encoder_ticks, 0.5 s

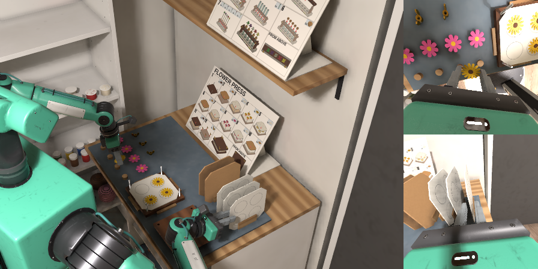R joints 25 34 -62 106 -38 -76 -92, 617 -205 98, 92 -28 -26, -29 -96 1, 19. L joints 79 54 -104 96 84 -59 5, 590 305 86, 8 -15 -99, -63 -78 7, 45. Torso joints 770. Base. Camera -283 -822 1366, 59 49 -64, 64 -77 0
2333,2433,1337,3251,1616,1182,1006,19,2945,2663,864,3144,2999,1380,2105,45,770,0,0,2048

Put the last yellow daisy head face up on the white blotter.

2333,2433,1337,3251,1617,1182,1005,19,2957,2503,849,3174,2938,1278,2313,42,770,0,0,2048
